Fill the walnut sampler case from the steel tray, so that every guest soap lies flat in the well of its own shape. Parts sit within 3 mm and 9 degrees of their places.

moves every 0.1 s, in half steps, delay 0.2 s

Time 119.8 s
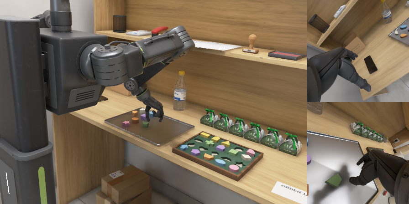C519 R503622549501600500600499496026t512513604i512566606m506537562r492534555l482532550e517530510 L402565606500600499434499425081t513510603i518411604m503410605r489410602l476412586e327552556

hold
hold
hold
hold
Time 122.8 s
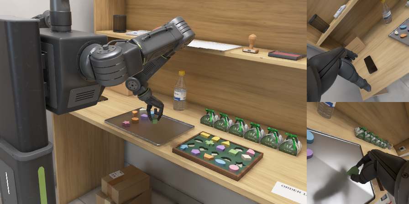C519 R513619540500600500596500528012t512520604i513553606m506537556r492535550l482534545e528521497 L402565606500600499434499425081t513510603i518411604m503410605r489410602l476412586e327552556

R612496393500414500500e606546237
R613498395500412500500e567556221
R614500394502414499500e524556226
R612502397502416499500e489556258
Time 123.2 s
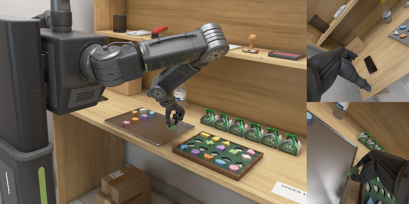C519 R531618523499600499571501571012t512520604i513553606m506537556r492535549l482534545e547526457 L402565606500600499434500425081t513510603i518411604m503410605r489410602l476412586e327552556

R601504406503424501500e469554308
R590504419503434501500e464542364
R581504431503440501500e468532408
R576504436502444499500e475530436
